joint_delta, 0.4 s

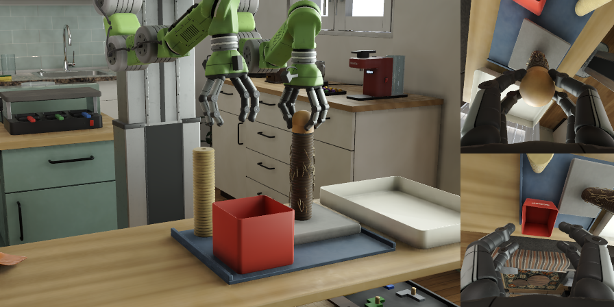R joints -5 19 70 27 128 137 39, 631 -145 324, 14 2 -99, -9 100 1, 70, tips 18 -43 147, 18 43 147, -18 43 147, -18 -43 147. L joints -13 20 54 43 112 157 146, 591 85 284, 1 0 -100, -94 -35 -1, 32, tips 20 24 146, 18 -24 146, -18 -25 146, -18 25 146. Torso joints 818. Base. Camera 1865 -860 556, -85 49 -22, 50 87 -1

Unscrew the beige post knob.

R500501499500501499501499t500500500i500500500m500500500r500499500 L500506499489501497487503t500503500i500499500m500499500r500501500 B500500500
